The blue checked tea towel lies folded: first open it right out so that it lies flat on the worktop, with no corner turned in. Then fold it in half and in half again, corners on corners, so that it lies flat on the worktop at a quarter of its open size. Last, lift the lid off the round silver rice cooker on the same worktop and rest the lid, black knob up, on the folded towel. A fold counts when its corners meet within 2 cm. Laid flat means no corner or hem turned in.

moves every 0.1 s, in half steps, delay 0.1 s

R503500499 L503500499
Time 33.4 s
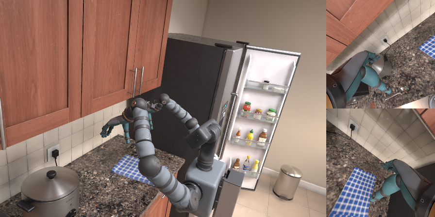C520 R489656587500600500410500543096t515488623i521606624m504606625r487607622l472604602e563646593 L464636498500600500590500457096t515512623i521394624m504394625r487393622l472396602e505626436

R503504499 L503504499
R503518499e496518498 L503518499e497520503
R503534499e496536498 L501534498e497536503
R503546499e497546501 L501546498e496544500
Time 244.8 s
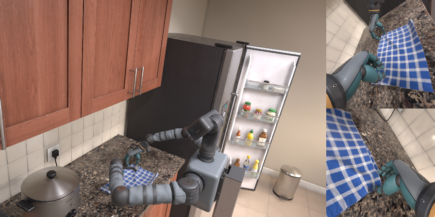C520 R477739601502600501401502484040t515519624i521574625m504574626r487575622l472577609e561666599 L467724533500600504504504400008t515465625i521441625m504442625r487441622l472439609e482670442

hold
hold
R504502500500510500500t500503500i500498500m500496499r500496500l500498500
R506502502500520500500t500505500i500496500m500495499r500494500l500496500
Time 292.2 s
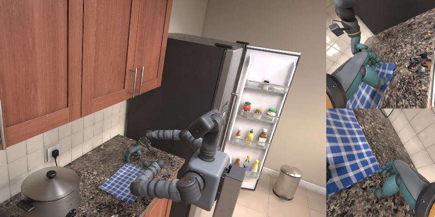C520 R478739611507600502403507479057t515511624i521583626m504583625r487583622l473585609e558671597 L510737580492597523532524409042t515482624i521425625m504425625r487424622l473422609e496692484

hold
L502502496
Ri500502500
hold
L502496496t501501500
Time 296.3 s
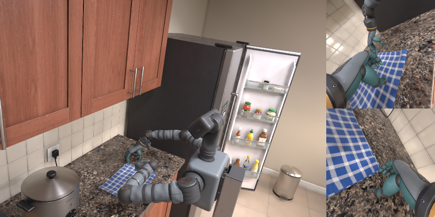C520 R478739611507600502403507479057t515511624i521583625m504583625r487583622l473585609e558671597 L499725558492597523532524409041t515482625i521425625m504425625r487424622l473422609e485684462

hold
R507500494
R507490494
R503480499500502500500
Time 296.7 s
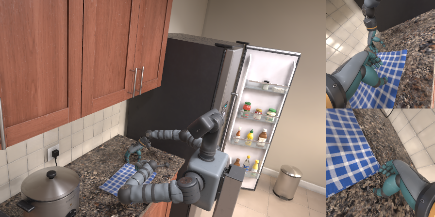C520 R478739611507600502403508479057t515511624i521583625m504583625r487583622l473585609e558671597 L499725559492597523532524409041t515482625i521425625m504425625r487424622l473422609e485684462

R496470505500506504500i499500500
R489466511499514508500
R482464518497522512500e496484498
R485472515498518510500
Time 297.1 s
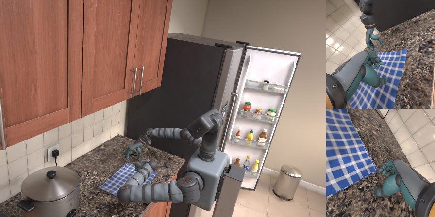C520 R476733614504600500401504486057t515511624i521583625m504583625r487583622l473585609e559667598 L499725559492597523532524408041t515482625i521425625m504425625r487424622l473422609e485685462

hold
hold
R504500495502500501500
hold
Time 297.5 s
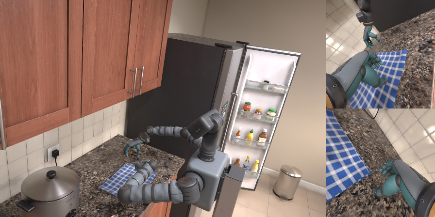C520 R475730616500600500400500492057t515511624i521583625m504583625r487583622l473585609e560666598 L499725559492597523532524408041t515482625i521425625m504425625r487424622l473422609e485685462

hold
R527476513499514502500t500501500i500499500m500499500r500499500 L482474466502490501500t500501500i500499500m500499500r500499500l500499500
R550454532500526504500t500503500i500498500r500498500l500498500 L460448436502480501500t500506500i500494500m500493500r500494500l500494500
R563442535501532507500t501512499i500494500m500497500 L454436424502476501500t500510500i500490500m500490500r500490500l500492500
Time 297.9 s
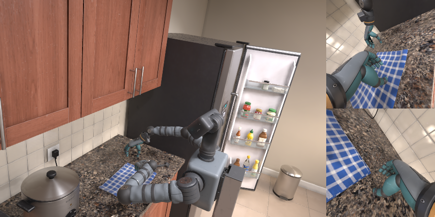C520 R478727618499600500400499499057t515511625i521583625m504583625r487582622l473585609e567663601 L496722554490597523537525411042t515482625i521424625m504424625r487424622l473422609e484682456

R565444531500530506500t500502500i500498500m500499500 L455438427502478501500e491458438
R568446528500530506500t501510499i500494500m500496500 L452440428502478501500
R565450525502528505500t500495500i500501500m500499500 L450440427502476501500m500498500l500497500
R540470512501516503500 L448442428502476501500
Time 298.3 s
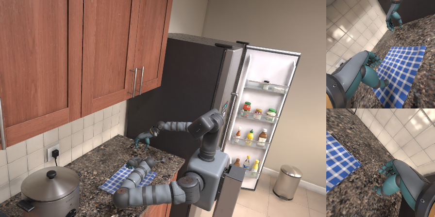C520 R491716625494600501402494519047t515518624i521579625m504580625r487581622l473583609e581657604 L486710540486596523550526418061t515491625i521415625m504415625r487415622l473414609e483676445

R513490501m500501500 L445444429502476501500
L442444432501476503500
R500500496500500500500 L441446434501476503500
L438448435503476503500e517470455
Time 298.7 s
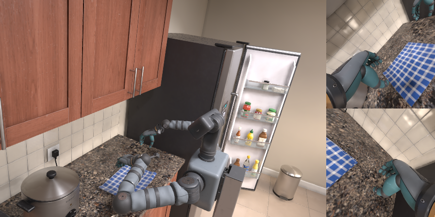C520 R495713627493600502404493526051t515514624i521580625m504580625r487581622l473583609e587657605 L474697525481596521564528429062t515491625i521415625m504414625r487414622l472412609e485669432

L436448434502474505500e517470459
L436448436502474505500
L434448436503474503500
L433450437503474503500
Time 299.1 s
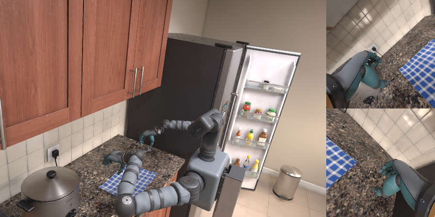C520 R496713627493600502404493526052t515513624i521580625m504580625r487581622l473583609e587656605 L457684510474595518577532445062t515492625i521415625m504414625r487414622l472412609e489662420

L433450437502474505500
L432454439500474504500
L430458445503474503500
L429470451502476505500
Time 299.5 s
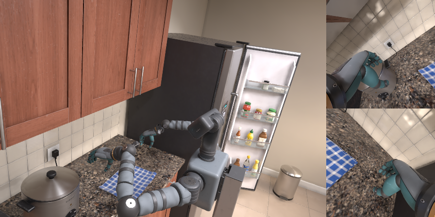C520 R496713627493600502404493526052t515513624i521580625m504580625r487581622l473583609e587656605 L441673496469594514586535462062t515492625i521415625m504414625r487414622l472412609e491660417

L427478457501480507500
L424484464502482505500
L422490468500482504500
L422496470500480506500e488494523
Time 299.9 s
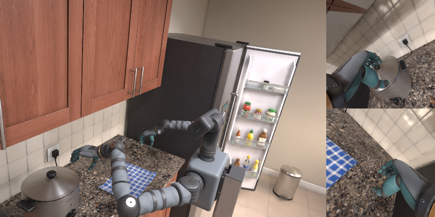C520 R496713627493600502404493526052t515513624i521580625m504580625r487581622l473583609e587656605 L424669488464593510589538476062t515492625i521415625m504414625r487414622l472412609e490659420

Re494500500 L421498471501480507500
L421496471501482507500
L426500474502484505500
L455502483500490504500
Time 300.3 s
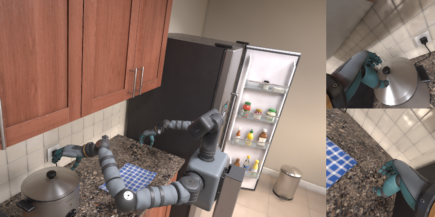C520 R495713627493600502404493526052t515513624i521580625m504580625r487581622l473583609e587656605 L408668482460591506590541487062t515492625i521415625m504414625r487414622l472412609e488657424

hold
hold
hold
hold
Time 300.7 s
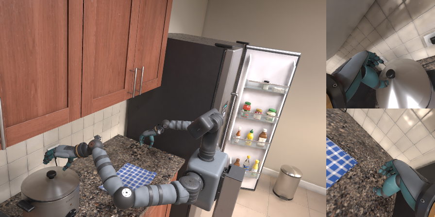C520 R496713627493600502404493526052t515513624i521580625m504580625r487581622l473583609e587656605 L402668480458591504590542491062t515492625i521415625m504414625r487414622l472412609e486658427

hold
hold
R502498501 L502500501
hold
L503500499
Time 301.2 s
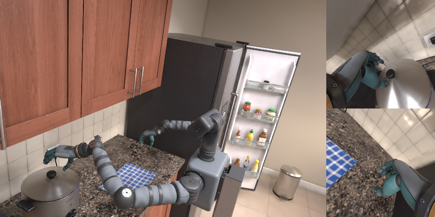C520 R496713627493600502404493526052t515513624i521580625m504580625r487581622l473583609e587656605 L402668480458591504590542491062t515492625i521415625m504414625r487414622l472412609e486658427

hold
hold
L496518500
L488536504
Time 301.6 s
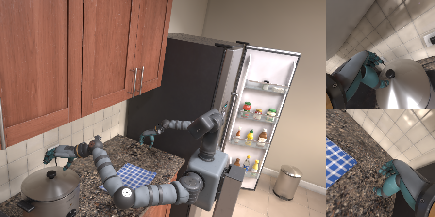C520 R496713627493600502404493526052t515513624i521580625m504580625r487581622l473583609e587656605 L402669481458591504590543491062t515492625i521415625m504414625r487414622l472412609e486658427

L485542505
L488538504
L488532502
L489526500
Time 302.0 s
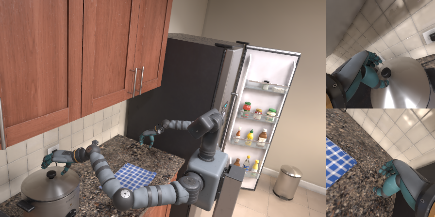C520 R495713627493600502404493526052t515513624i521580625m504580625r487581622l473583609e587656605 L399677482458591504590542491062t515492625i521415625m504414625r487414622l472412609e486661428

L492526499
L492524499
L496514498
hold
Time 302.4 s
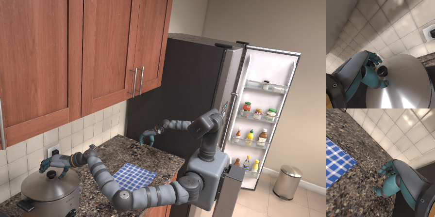C520 R496713627493600502404493526052t515513624i521580625m504580625r487581622l473583609e587656605 L396682482458590504590543491062t515492625i521415625m504414625r487414622l472412609e485663429

Lt500501500
hold
Lt500498500i500503500m500503500r500503500l500501500
Lt500496500i500505500m500505500r500505500l500504500
Li500505500m500505500r500505500
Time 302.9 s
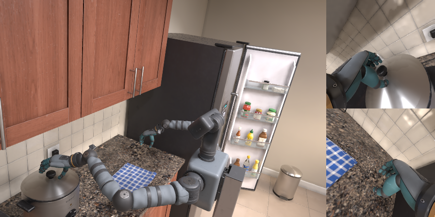C520 R496713627493600502404493526052t515513624i521580625m504580625r487581622l473583609e587656605 L396683482458591504590542491060t515490625i521415625m504415625r487415622l473412609e485663430

Lt500496500i500505500m500505500r500505500l500504500
Lt500496500i500505500m500502500r500505500l500504500
Lt500496500i499500500m500499500r500505500
Lt500496500i500499500m500499500r500505500l500503500
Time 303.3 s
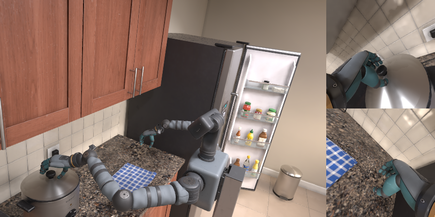C520 R495713627493600502404493526052t515513624i521580625m504580625r487581622l473583609e587656605 L396683482458590504590543491050t515486625i521421625m504420625r487422622l473418610e485663430

Lt500496500r500505500l500503500
Lt500496500r500505500l500503500
Lt500496500r500505500l500503500
Lt500496500r500505500l500503500
